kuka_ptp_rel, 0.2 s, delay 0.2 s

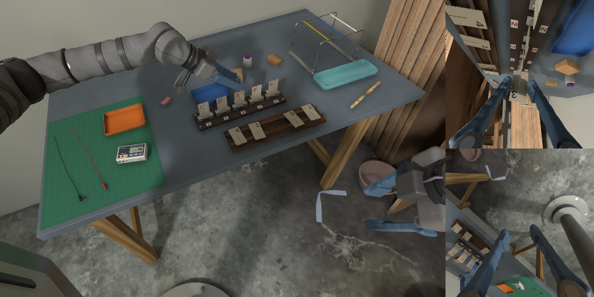R joints 120 60 -122 117 122 -74 138, 490 -252 181, 15 21 -97, -89 -39 -22, 44. L joints 67 48 -71 90 -125 53 -6, 717 205 127, 60 -39 -70, 55 83 1, 35. Camera 205 -152 609, 45 39 -80, 58 -81 -7

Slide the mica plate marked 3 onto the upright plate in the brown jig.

L: PTP_REL {A1 -0.04, A2 0.00, A3 0.00, A4 -0.01, A5 -0.01, A6 -0.05, A7 0.01}
L: GRIP(24.0)
